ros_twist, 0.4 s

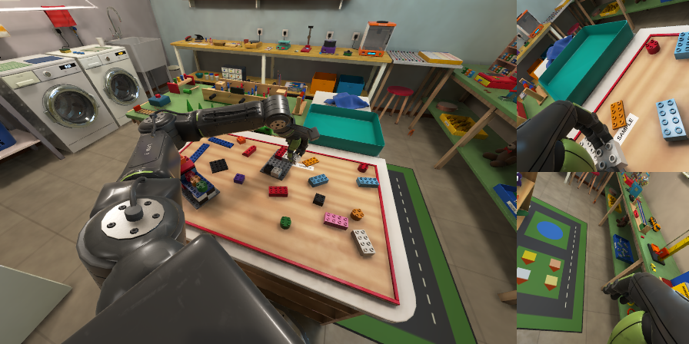R 356 -467 254, 0 0 -100, 100 0 0, 96, tips 15 -12 123, 21 106 124, 4 106 125, -13 107 122, -28 104 102. L 507 293 94, 2 0 -100, -100 0 -2, 26, tips 15 -24 124, 24 -64 126, 6 -65 125, -10 -42 56, -22 -42 51. Base. Head 44 45. Camera 79 56 486, 50 49 -71, 70 -71 0

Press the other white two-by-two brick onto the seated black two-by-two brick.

right_twist: {linear: {x: -0.002, y: 0.001, z: 0.001}, angular: {x: 0.00, y: 0.00, z: 0.00}}
right_gripper: {position: 0.096}
right_thumb: {thumb_x: 0.000, thumb_y: 0.000, thumb_z: 0.000}
right_index: {index_x: 0.000, index_y: 0.000, index_z: 0.000}
right_middle: {middle_x: 0.000, middle_y: 0.000, middle_z: 0.000}
right_ring: {ring_x: 0.000, ring_y: 0.000, ring_z: 0.000}
right_little: {little_x: 0.000, little_y: 0.000, little_z: 0.000}
left_twist: {linear: {x: -0.123, y: 0.133, z: -0.018}, angular: {x: 0.00, y: -0.01, z: 0.47}}
left_gripper: {position: 0.011}
left_thumb: {thumb_x: 0.000, thumb_y: 0.000, thumb_z: 0.000}
left_index: {index_x: 0.000, index_y: 0.000, index_z: 0.000}
left_middle: {middle_x: 0.000, middle_y: 0.000, middle_z: 0.000}
left_ring: {ring_x: 0.000, ring_y: 0.000, ring_z: 0.000}
left_little: {little_x: 0.000, little_y: 0.000, little_z: 0.000}
cmd_vel: {linear: {x: 0.000, y: 0.000}, angular: {z: 0.000}}
head: {pan: 0.00, tilt: 0.00}
